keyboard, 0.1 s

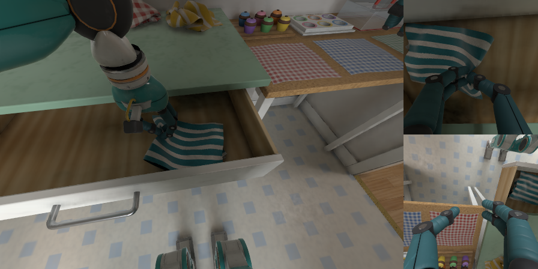R 327 76 258, -9 100 -1, -94 -8 -32, 40, tips 0 -29 145, 12 28 147, -12 28 147. L -104 272 185, 1 100 1, -100 2 -6, 0, tips 0 2 144, 12 -11 146, -12 -11 145. Base. Head -9 57. Camera 1030, 0 84 54, 100 0 0

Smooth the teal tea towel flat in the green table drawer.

L> d1 r3
